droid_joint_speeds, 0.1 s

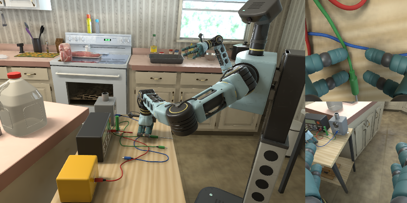R joints 21 39 27 122 -88 90 -108, 465 -270 343, 60 72 -36, 76 -65 -4, 112, tips 19 -66 131, 19 66 131, -19 66 131, -19 -66 131. L joints 50 59 -63 104 69 -86 149, 449 281 -2, 0 0 -100, 31 -95 0, 20, tips 19 18 109, 19 -18 109, -19 -18 109, -19 18 109. Torso joints 699. Base. Camera -5 1040 567, 45 -81 -39, -87 -50 4

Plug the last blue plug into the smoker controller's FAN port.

[0.00, 0.00, 0.00, 0.00, 0.00, 0.00, 0.00, 0.00, 0.000, 0.000, 0.000, 0.000, 0.000, 0.000, 0.000, 0.000, 0.000, 0.000, 0.000, 0.000, 0.07, 0.05, 0.07, 0.10, 0.08, -0.13, 0.03, 0.82, 0.000, 0.000, 0.000, 0.000, 0.000, 0.000, 0.000, 0.000, 0.000, 0.000, 0.000, 0.000, 0.000, 0.000, 0.000, 0.00]
